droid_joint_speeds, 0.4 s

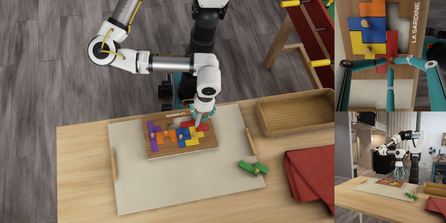R joints 53 34 -84 122 56 -93 -75, 411 -44 65, -1 1 -100, -94 34 1, 20, tips 0 -16 199, 14 9 199, -14 9 199. Torso joints 452. Base. Camera 960 -214 1199, -46 3 -89, 1 100 3

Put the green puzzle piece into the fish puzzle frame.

[0.10, -0.53, 0.11, -0.65, 0.01, -0.02, 0.37, 0.82, 0.000, -0.005, 0.000, 0.003, 0.002, 0.000, -0.005, 0.002, 0.000, 0.000, 0.000, 0.000, 0.000]
